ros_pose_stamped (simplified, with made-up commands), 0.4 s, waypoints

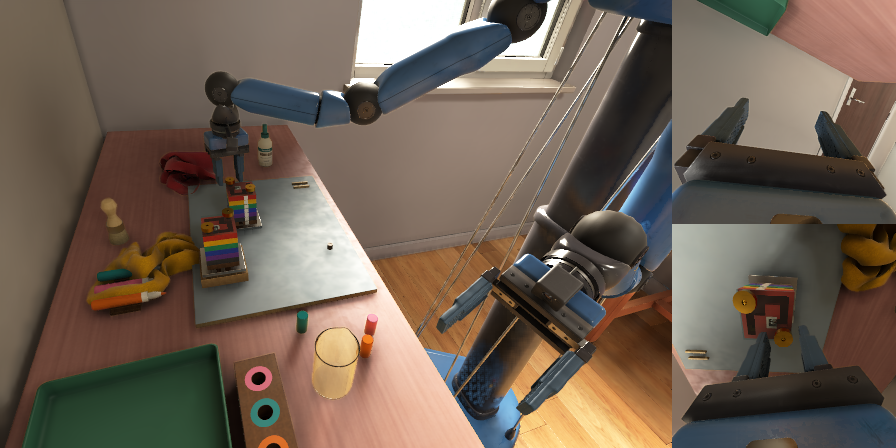R 677 -376 137, 1 0 -100, 97 23 0, 41. L 489 343 307, 91 28 -31, -33 93 -13, 94. Base. Camera 741 495 626, -32 -74 -59, -94 33 9
right_pose: {position: {x: 0.6775, y: -0.3761, z: 0.1372}, orientation: {x: 0.619, y: 0.785, z: 0.000, w: 0.004}}
right_gripper: {position: 0.0413}
left_pose: {position: {x: 0.4892, y: 0.3427, z: 0.3069}, orientation: {x: -0.176, y: 0.789, z: 0.048, w: 0.587}}
left_gripper: {position: 0.0940}
base: {forward: 0.0000, left: 0.0000, turn_left: 0.000}

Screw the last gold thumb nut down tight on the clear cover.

right_pose: {position: {x: 0.6719, y: -0.3727, z: 0.1686}, orientation: {x: 0.619, y: 0.785, z: 0.008, w: 0.020}}
left_pose: {position: {x: 0.4890, y: 0.3427, z: 0.3067}, orientation: {x: -0.176, y: 0.789, z: 0.048, w: 0.587}}
base: {forward: 0.0000, left: -0.0001, turn_left: 0.000}
